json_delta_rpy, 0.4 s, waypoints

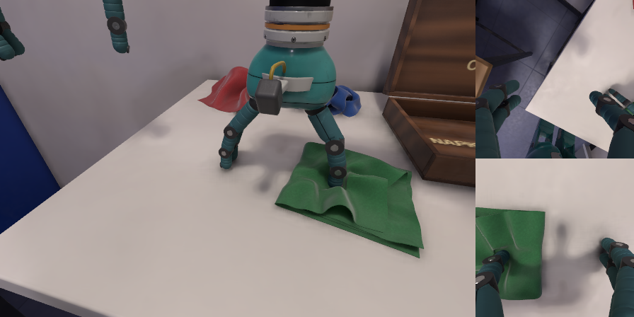R 444 29 17, 0 0 -100, 12 99 0, 126, tips 0 -72 145, 12 71 146, -12 71 146. L 426 283 160, 0 1 -100, 49 -87 -1, 96, tips 0 57 146, 12 -56 146, -12 -56 147. Base. Head 14 34. Camera 194 22 196, 80 20 -57, 25 -97 0

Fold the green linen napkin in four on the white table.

{"right": {"position": {"x": -1.7, "y": -21.0, "z": -1.2}, "rotation": {"roll": -0.1, "pitch": 0.0, "yaw": 0.0}, "thumb": {"thumb_x": 0.0, "thumb_y": 0.5, "thumb_z": -0.3}, "index": {"index_x": 0.0, "index_y": 1.0, "index_z": 0.3}, "middle": {"middle_x": 0.0, "middle_y": 0.9, "middle_z": -0.3}}, "left": {"thumb": {"thumb_x": 0.0, "thumb_y": -0.5, "thumb_z": -0.2}, "index": {"index_x": 0.0, "index_y": -0.1, "index_z": -0.1}, "middle": {"middle_x": 0.0, "middle_y": -0.4, "middle_z": 0.0}}, "base": {"forward": 0.0, "left": -0.2, "turn_left": 0.0}, "head": {"pan": 0.0, "tilt": -0.1}}
